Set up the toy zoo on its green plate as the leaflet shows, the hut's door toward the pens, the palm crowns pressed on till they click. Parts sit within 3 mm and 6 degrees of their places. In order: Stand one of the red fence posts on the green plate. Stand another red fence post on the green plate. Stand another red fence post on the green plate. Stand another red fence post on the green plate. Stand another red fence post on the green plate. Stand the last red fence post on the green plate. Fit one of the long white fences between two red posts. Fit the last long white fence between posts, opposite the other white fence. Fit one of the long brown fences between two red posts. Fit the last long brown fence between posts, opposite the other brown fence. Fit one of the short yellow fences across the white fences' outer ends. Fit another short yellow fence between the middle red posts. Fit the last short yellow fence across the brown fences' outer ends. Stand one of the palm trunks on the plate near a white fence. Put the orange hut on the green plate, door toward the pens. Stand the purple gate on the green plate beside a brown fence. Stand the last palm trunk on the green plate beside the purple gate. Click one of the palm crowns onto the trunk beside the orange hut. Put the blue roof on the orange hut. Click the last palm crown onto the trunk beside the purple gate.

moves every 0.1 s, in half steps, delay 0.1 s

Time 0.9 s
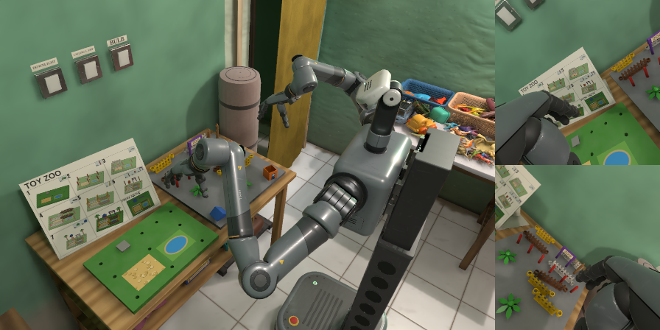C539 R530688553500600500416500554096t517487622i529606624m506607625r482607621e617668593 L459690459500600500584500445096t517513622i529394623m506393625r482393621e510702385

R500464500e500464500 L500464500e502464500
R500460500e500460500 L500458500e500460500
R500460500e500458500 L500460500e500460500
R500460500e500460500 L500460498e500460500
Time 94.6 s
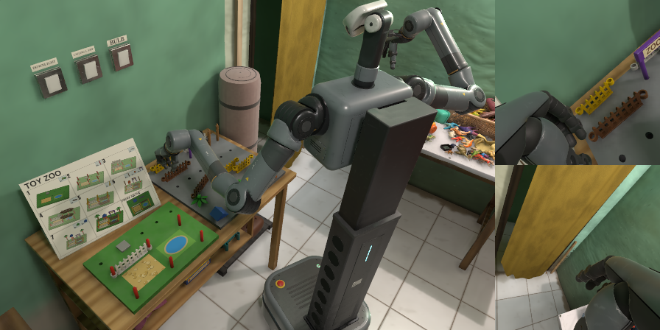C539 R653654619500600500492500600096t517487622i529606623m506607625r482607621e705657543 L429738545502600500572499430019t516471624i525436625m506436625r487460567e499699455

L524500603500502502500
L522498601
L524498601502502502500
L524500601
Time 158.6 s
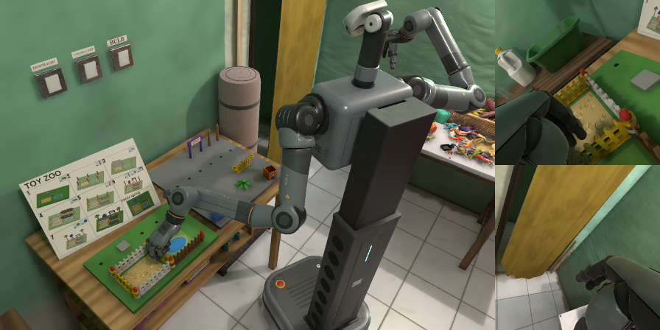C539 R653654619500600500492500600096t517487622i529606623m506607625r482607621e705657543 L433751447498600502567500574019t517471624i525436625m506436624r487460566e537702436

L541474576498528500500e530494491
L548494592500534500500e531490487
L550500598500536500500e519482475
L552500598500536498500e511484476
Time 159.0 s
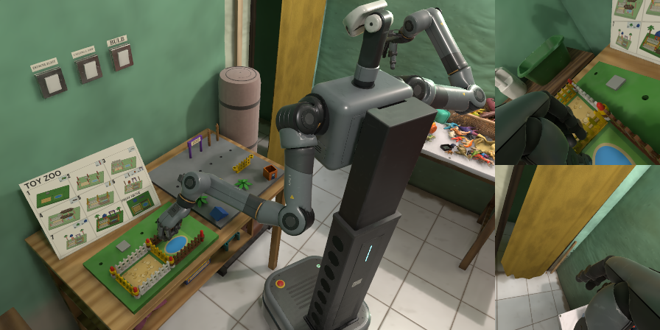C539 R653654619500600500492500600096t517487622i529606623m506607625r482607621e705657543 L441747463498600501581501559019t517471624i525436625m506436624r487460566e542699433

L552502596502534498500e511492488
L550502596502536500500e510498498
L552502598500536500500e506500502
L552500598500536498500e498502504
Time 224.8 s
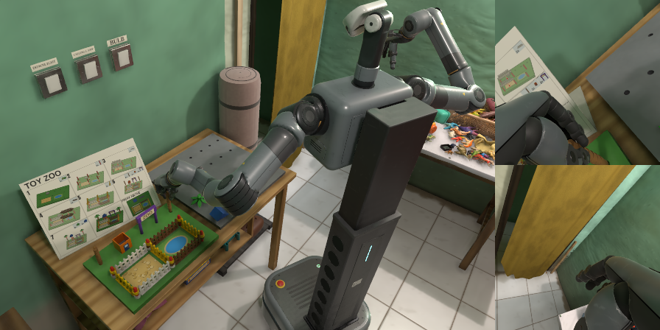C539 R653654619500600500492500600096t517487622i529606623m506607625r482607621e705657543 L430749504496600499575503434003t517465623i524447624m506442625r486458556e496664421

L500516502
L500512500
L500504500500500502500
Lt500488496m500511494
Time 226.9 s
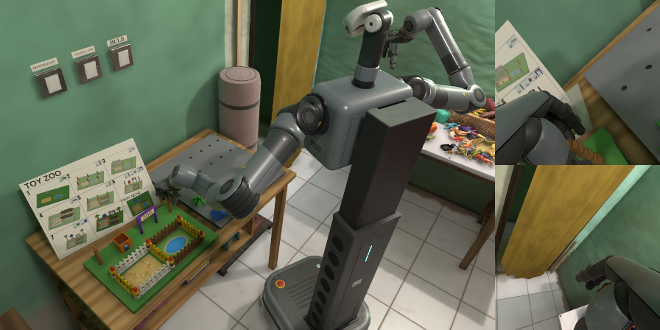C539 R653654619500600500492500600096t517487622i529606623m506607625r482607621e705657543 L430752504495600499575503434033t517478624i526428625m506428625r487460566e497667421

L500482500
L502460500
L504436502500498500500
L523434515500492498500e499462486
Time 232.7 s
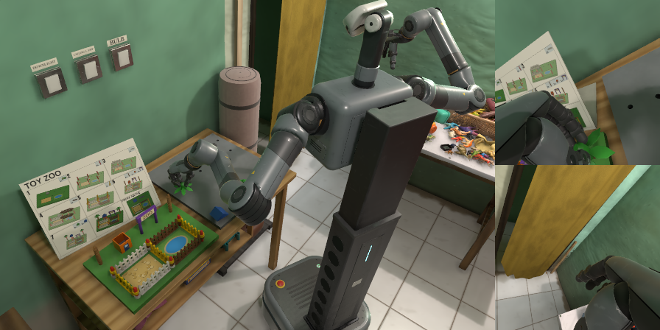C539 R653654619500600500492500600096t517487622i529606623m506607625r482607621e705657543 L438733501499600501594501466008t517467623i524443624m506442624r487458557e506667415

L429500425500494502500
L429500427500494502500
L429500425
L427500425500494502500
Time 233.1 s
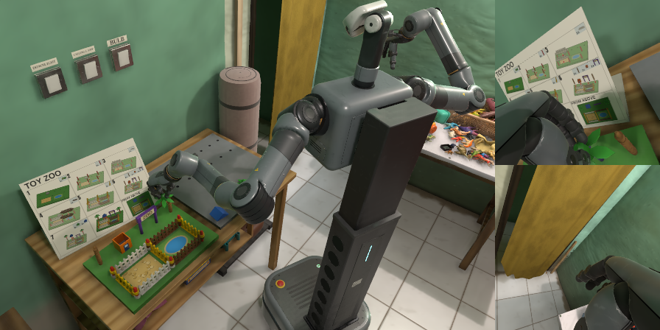C539 R653654619500600500492500600096t517487622i529606623m506607625r482607621e705657543 L424733487499600501595502469008t517467623i524443624m506442624r487458557e505661413

L427500425500494502500e484476501
L429500427498494502500e478474505
L429500427498494502500
L429500427500494502500
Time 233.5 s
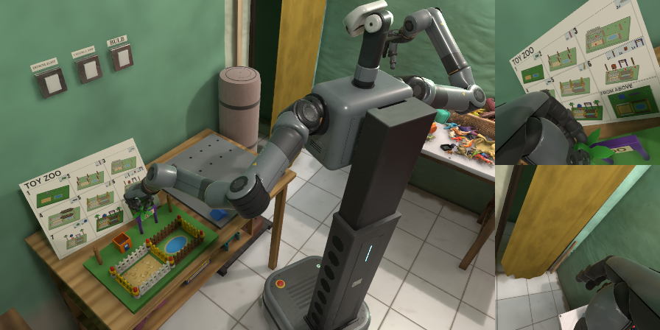C539 R653654619500600500492500600096t517487622i529606623m506607625r482607621e705657543 L408734471498600501596502473008t517467623i524443624m506442624r487458557e501656414

L429498427500494502500
L429500427500494502500
L429500425500494502500
L431498429498494502500e455482532
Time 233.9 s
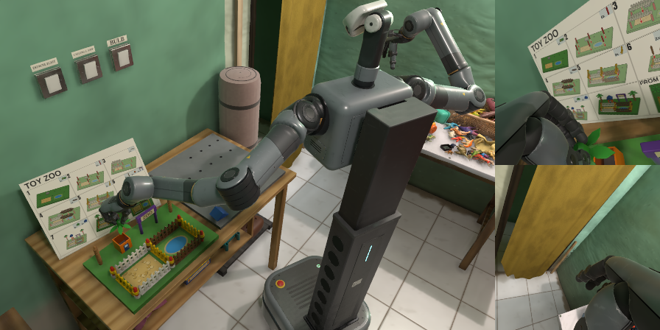C539 R653654619500600500492500600096t517487622i529606623m506607625r482607621e705657543 L392734455497600501597503477008t517467623i524443624m506442624r487458557e493653419

L437498435
L450498448500496502500
L468498465
L483498481
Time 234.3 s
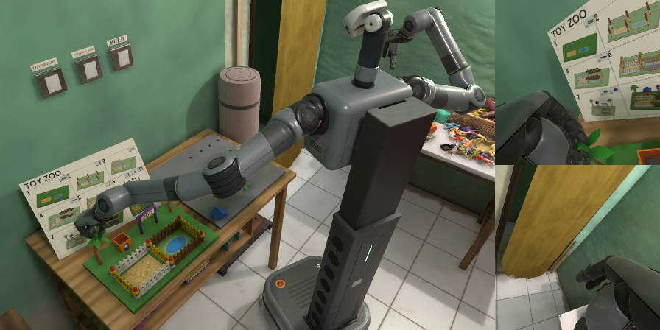C539 R653654619500600500492500600096t517487622i529606623m506607625r482607621e705657543 L380734442497600501598503480008t517467623i524443624m506442624r487458557e486652425

L494498492
L500500498
hold
hold
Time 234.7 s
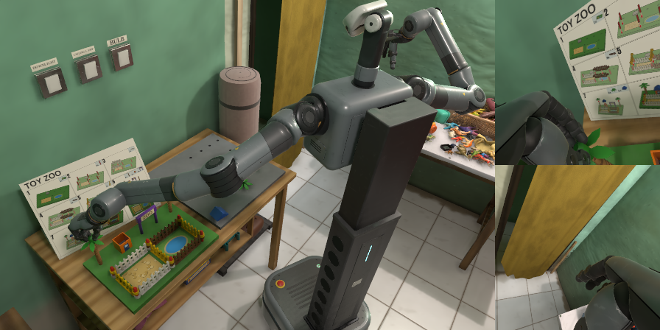C539 R653654619500600500492500600096t517487622i529606623m506607625r482607621e705657543 L378734441497600500598504480008t517467623i524443624m506442624r487458557e486653426

L502508500500498500500
L504516500
L504520500
L502522500
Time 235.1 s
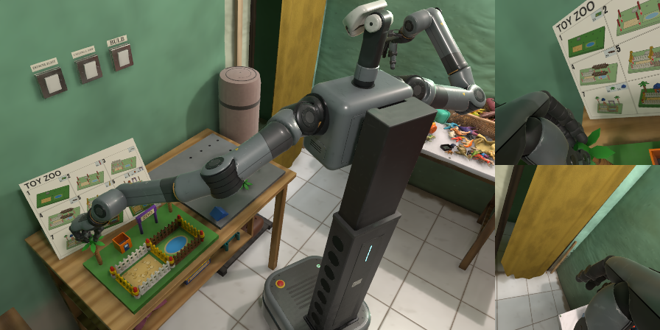C539 R653654619500600500492500600096t517487622i529606623m506607625r482607621e705657543 L379736441496600500598504481008t517467623i524443624m506442624r487458557e486655426

L500522500
L500516502
L500508502
hold
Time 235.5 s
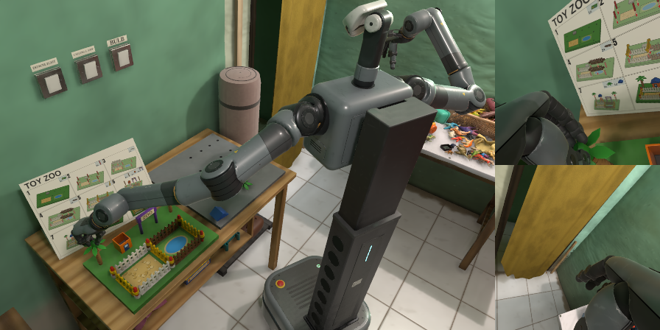C539 R653654619500600500492500600096t517487622i529606623m506607625r482607621e705657543 L379740441497600501598503481008t517467623i524443624m506442624r487458557e486657427

hold
hold
hold
L500502500
L500504500
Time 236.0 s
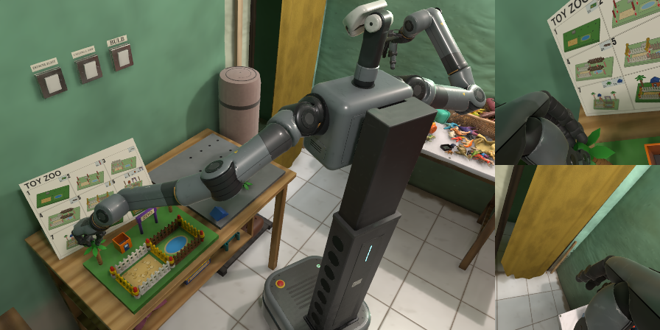C539 R653654619500600500492500600096t517487622i529606623m506607625r482607621e705657543 L379740441497600500598504481008t517467623i524443624m506442624r487458557e486657428

L500508500
L500510500
L502512500
L502512498
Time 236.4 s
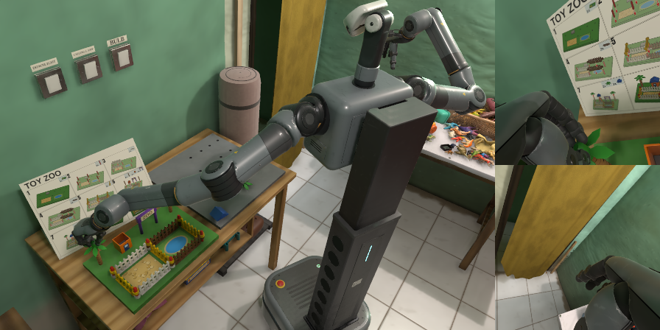C539 R653654619500600500492500600096t517487622i529606623m506607625r482607621e705657543 L379741441496600501598504481007t517467623i524443624m506442624r487458557e485658428

hold
hold
L502504498
L502496498
L500490498
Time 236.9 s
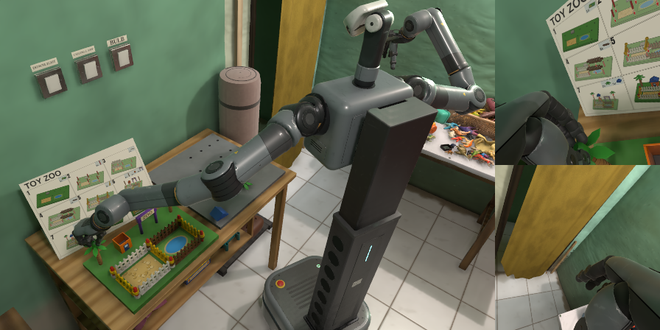C539 R653654619500600500492500600096t517487622i529606623m506607625r482607621e705657543 L379741441496600500598504481008t517467623i524443624m506442624r487458557e486658428

L500484500
hold
hold
hold
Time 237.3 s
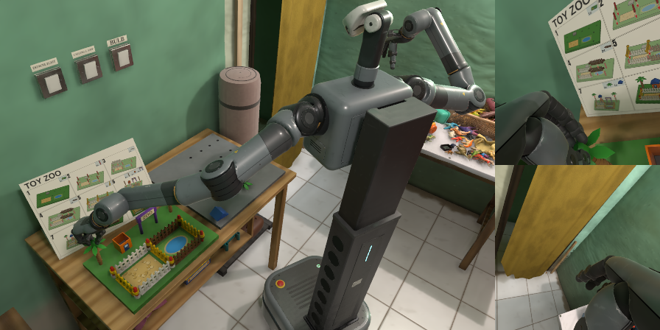C539 R653654619500600500492500600096t517487622i529606623m506607625r482607621e705657543 L379739441496600500598504481008t517467623i524443624m506442624r487458557e486656427

L498500500
hold
hold
hold
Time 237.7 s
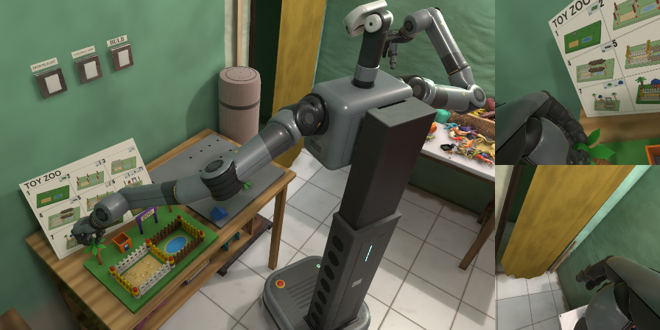C539 R653654619500600500492500600096t517487622i529606623m506607625r482607621e705657543 L379739441496600501598504481008t517467623i524443624m506442624r487458557e486656427

L502502500502500498500t502473489i499515494m500514493r500499500
L502506498t502479492i499512495m500511495
L500510498502500500500t501482494i499510496m500509496
L500510498t501485495i499509497m500508496
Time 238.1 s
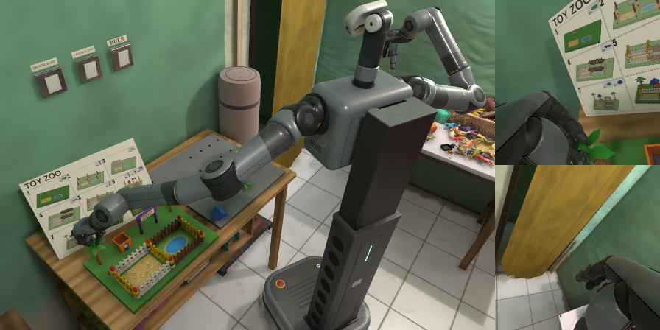C539 R653654619500600500492500600096t517487622i529606623m506607625r482607621e705657543 L379741441497600502598503481008t516467623i524443624m506442624r486457557e486657428

Lt501486496i499508497m500507497
Lt501488496i500507497
Lt501488497i500507498
Lt501489497i500506498m500506498
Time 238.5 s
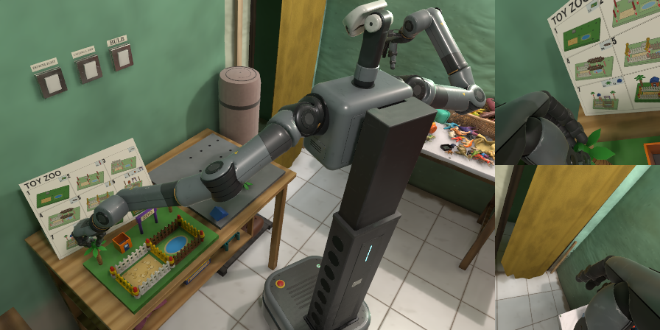C539 R653654619500600500492500600096t517487622i529606623m506607625r482607621e705657543 L379741441497600502598503481009t516468623i524443625m506442624r486457557e486658428

Lt501492498i500504499m500504498
Lt500497499i500501499m500502499
Lt500500499i500499500m500499500
Lt500501500i500499500m500499500
Lt500501500i500498500m500498500
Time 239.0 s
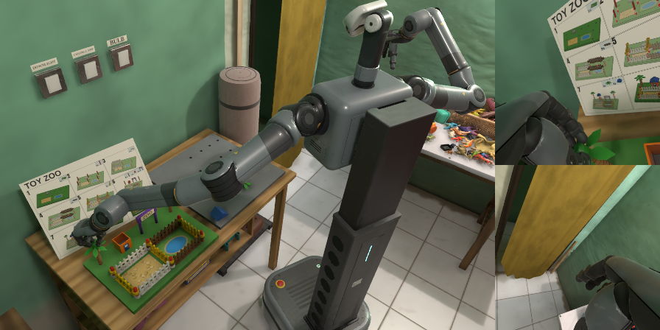C539 R653654619500600500492500600096t517487622i529606623m506607625r482607621e705657543 L379741441497600502598503481012t516470623i525442625m506441625r486457557e486658428

Lt500502500i500498500m500498500
Lt500505500i501492500m500493500r500501501
Lt500507500i501490500m500491500r500501505
Lt500504500m500493500r500503507
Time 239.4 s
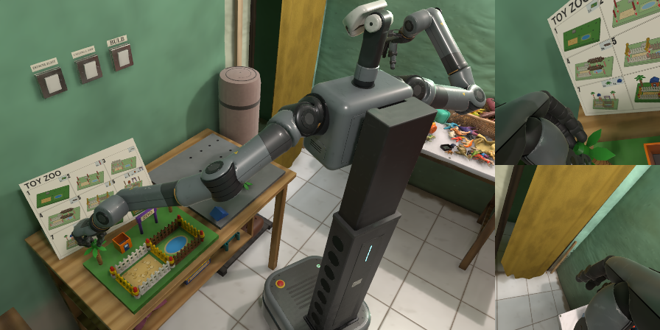C539 R653654619500600500492500600096t517487622i529606623m506607625r482607621e705657543 L379741441497600502598503481021t516473623i525436625m506436625r487458557e486658428

Lr500502507
Lt501500500r500501505
L500490500
L500478500
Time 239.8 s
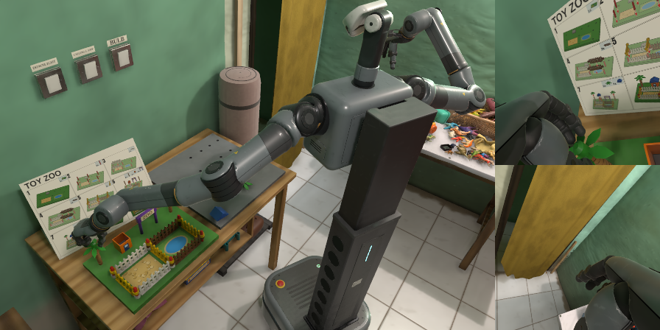C539 R653654619500600500492500600096t517487622i529606623m506607625r482607621e705657543 L379741441497600502598503481029t517476623i526430625m506431625r487460566e486657427

L500474500r500500501
L502476500
L502484500
L500494502
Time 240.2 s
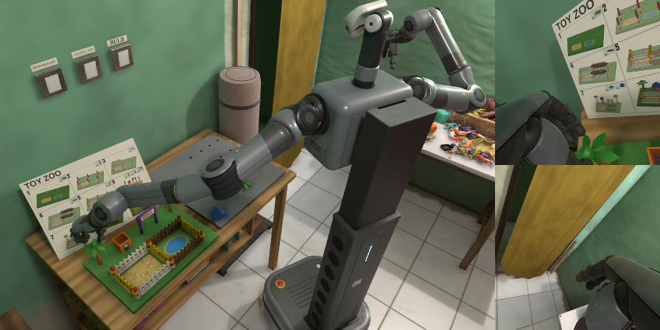C539 R653654619500600500492500600096t517487622i529606623m506607625r482607621e705657543 L379735441497600502598504481029t517476623i526430625m506430625r487460567e486654426

hold
hold
hold
Le508526498
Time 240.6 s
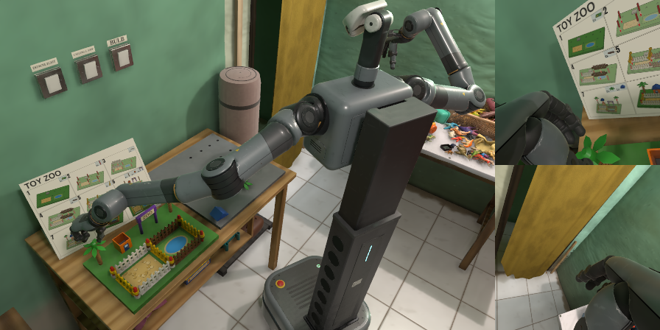C539 R653654619500600500492500600096t517487622i529606623m506607625r482607621e705657543 L379735441497600502598503481029t517476623i526430625m506430625r487460567e486654426

Le520560501
L502502500e524574507
Le519578519
Le515578531
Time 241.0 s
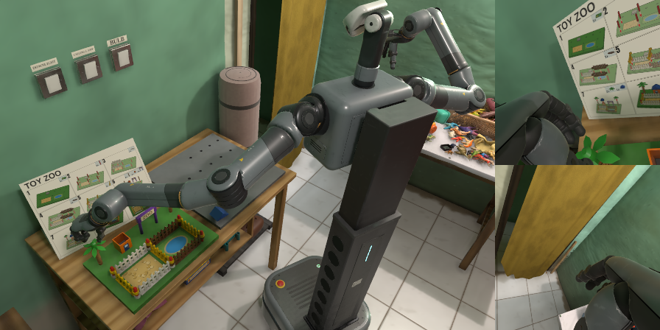C539 R653654619500600500492500600096t517487622i529606623m506607625r482607621e705657543 L379735441497600502598504481029t517476623i526430625m506430625r487460567e491668427

L500502500502500498500e510572542
L502502502e504566552
L502502502e499560558
Le495552564
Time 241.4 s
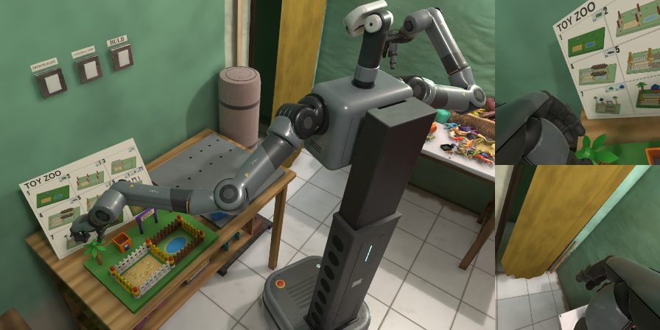C539 R653654619500600500492500600096t517487622i529606623m506607625r482607621e705657543 L379735441497600503598504481029t517476623i526430625m506430625r487460567e492683438

L500502502e489542570
Le485532573
L500502502e486518553
Le493506524
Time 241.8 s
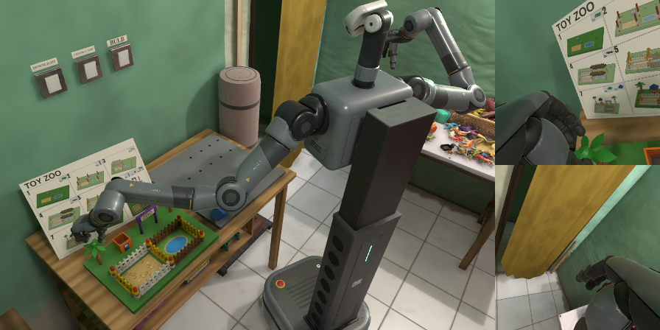C539 R653654619500600500492500600096t517487622i529606623m506607625r482607621e705657543 L379735441497600503598504482029t517476623i526430625m506430625r487460567e490690452

hold
hold
hold
L502486502500502500500t500504500i500496500m500496500
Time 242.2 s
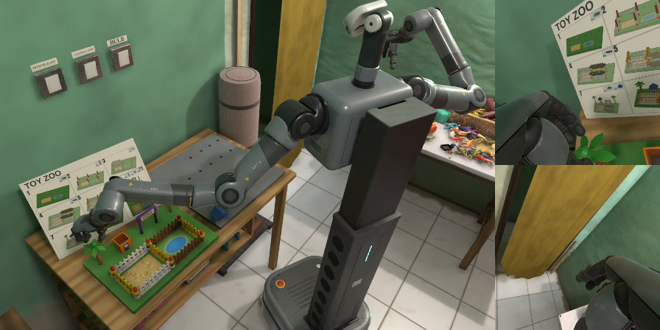C539 R653654618500600500492500600096t517487622i529606623m506607625r482607621e705657543 L379735441497600502598503482029t517476623i526430625m506430625r487460567e490690453

L510478508500504500500t500509500i501491500m500490500
L535482522500506500500t500514500i501486500m500486500
L563490535500510500500t500515500i501486500m500486500
L580494546500516500500
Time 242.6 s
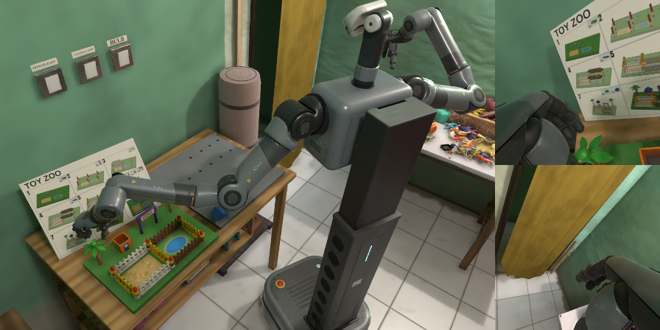C539 R652654619500600500492500600096t517487622i529606623m506607625r482607621e705657543 L384732444497600502597503478051t517487623i527419625m506419625r487460567e497696452

L586498552500518498500
L590502556500518498500
L590502556500518498500
L590502556500518498500
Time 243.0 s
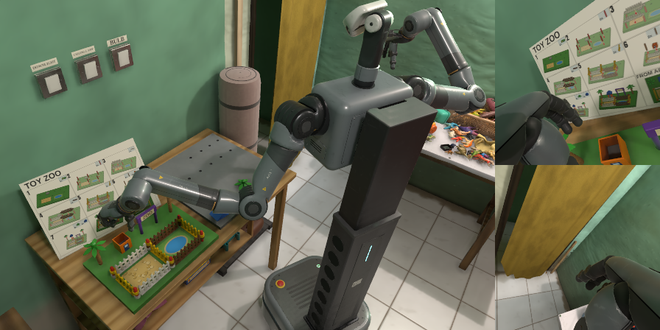C539 R653654619500600500492500600096t517487622i529606623m506607625r482607621e705657543 L403731455497600502594504466065t517494623i527413625m506412625r487460567e514705452

L588500556500518498500
L590500554500518496500e572520511
L592500556500518496500e571516515
L590502556500518498500
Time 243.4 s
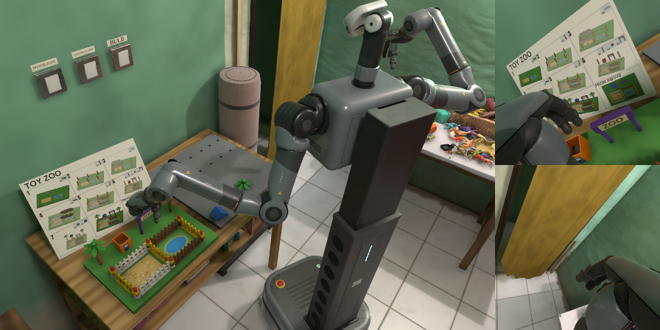C539 R653654619500600500492500600096t517487622i529606623m506607625r482607621e705657543 L423731466498600501589503454066t517495623i527413625m506412625r487460567e531709454

L588502554500518498500e574500493
L590500554500518498500e576484461
L590500554500518498500e573470437
L590502556500518498500e567458429
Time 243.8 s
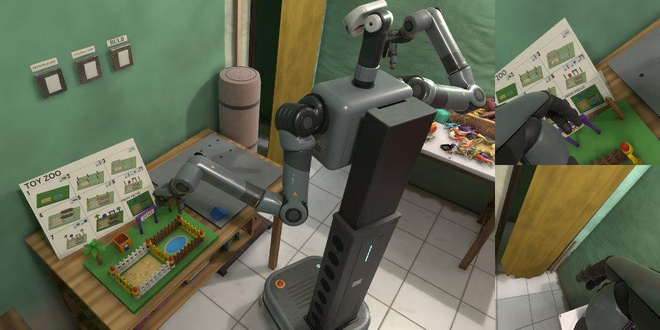C539 R653654619500600500492500600096t517487622i529606623m506607625r482607621e705657543 L445731479498600501581502442066t517495623i527413625m506412625r487460567e547707447

L590502556500518498500e559450427
L592502556500518498500e549444428
L582500552500516498500e519420395
L553498534500510500500e458380352
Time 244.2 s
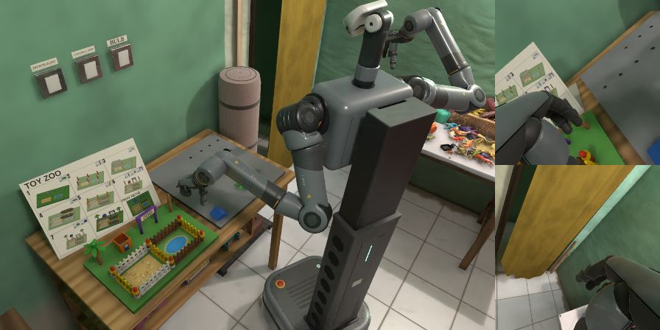C539 R653654619500600500492500600096t517487622i529606623m506607625r482607621e705657543 L462731490498600500575501433066t517495623i527413625m506412625r487460567e557694429

L535508518502508498500e414350352
L529514513502508496500e414370400
L527512513502506496500e434408447
L525508515502504498500e451436470
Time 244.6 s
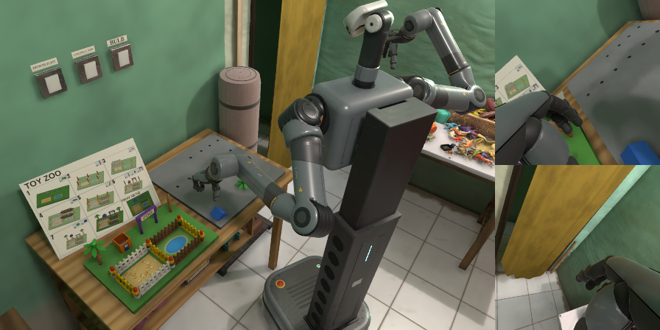C539 R652654618500600500492500600096t517487622i529606623m506607625r482607621e705657543 L470732494499600500570501429066t517495623i527413625m506412625r487460567e540668407

L525506515500504500500e463454482
L523508513500504500500e474472491
L519516513502504498500e486492497
L520546511500504498500e500522508
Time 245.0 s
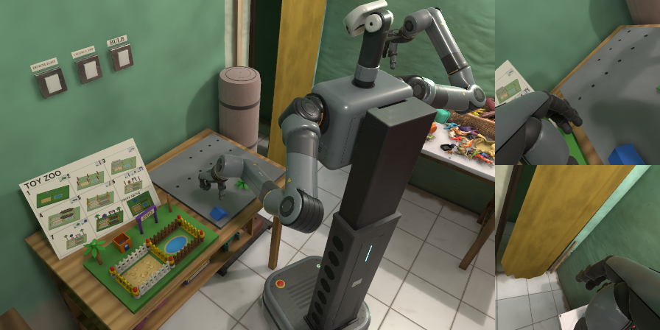C539 R653654619500600500492500600096t517487622i529606623m506607625r482607621e705657543 L475734498500600500568500427066t517495623i527413625m506412625r487460567e534662405

L520574511500504500500
L514584509
L506576504500502500500
L500554500
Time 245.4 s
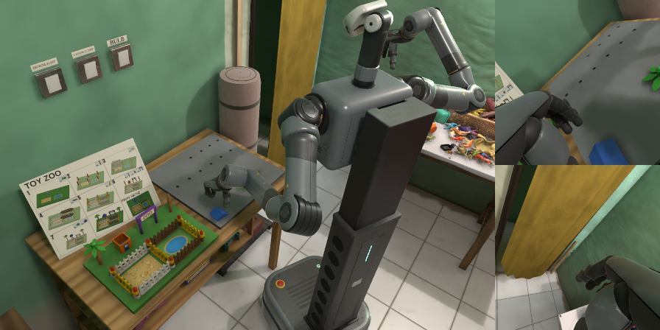C539 R653654619500600500492500600096t517487622i529606623m506607625r482607621e705657543 L478749499500600500567500426066t517495623i527413625m506412625r487460567e537672409

L498534498
L500516500
hold
hold
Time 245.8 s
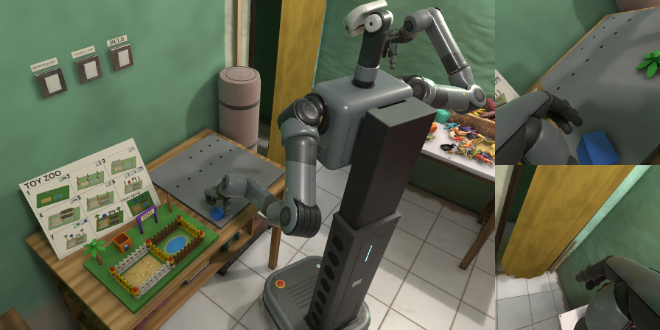C539 R653654619500600500492500600096t517487622i529606623m506607625r482607621e705657543 L478755499500600500567500425066t517495623i527413625m506412625r487460567e537675410

L500500498
L500502498t500497500
L500508500t500493500i500502500m500502500r500500499
L500516504502498500500t500498500r500499500
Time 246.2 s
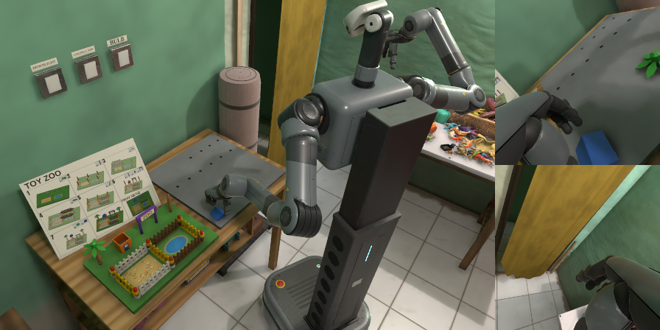C539 R653654619500600500492500600096t517487622i529606623m506607625r482607621e705657543 L478755499500600500567500425064t517493623i527413625m506412625r487460567e538675411

L498528504r500500501
L498534502r500500501
L500530500
L502520500
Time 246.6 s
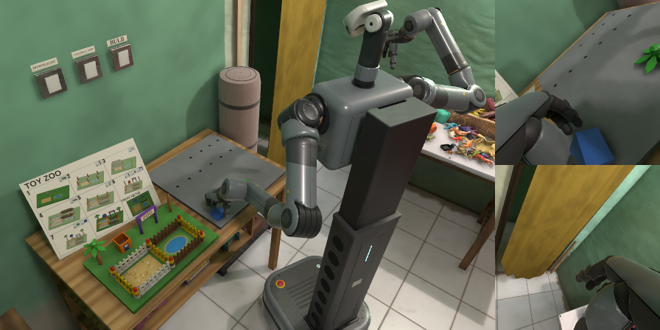C539 R653654619500600500492500600096t517487622i529606623m506607625r482607621e705657543 L478762500500600501567501426061t517492623i527414625m506414625r487460567e539679413

L500510500
hold
hold
Lt500499500i500501500
